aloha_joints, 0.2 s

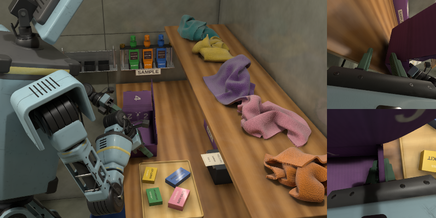R joints 30 16 -45 121 -15 -104 65, 420 -146 21, 54 -24 -80, -42 -91 -1, 14. L joints 47 51 -58 106 92 -20 18, 471 122 42, 43 -81 -40, -23 -53 82, 43. Torso joints 470. Base. Camera -269 -1134 937, 53 68 -51, 80 -61 1
[0.812, 0.888, -1.012, 1.849, 1.613, -0.351, 0.307, 0.39, 0.531, 0.271, -0.781, 2.103, -0.259, -1.822, 1.138, 0.13, 0.470, 0.000, 0.000, 0.000]

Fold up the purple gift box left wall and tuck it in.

[0.776, 0.801, -0.899, 1.772, 1.845, -0.486, 0.131, 0.43, 0.543, 0.264, -0.808, 2.050, -0.278, -1.826, 1.128, 0.00, 0.468, 0.000, 0.000, 0.000]
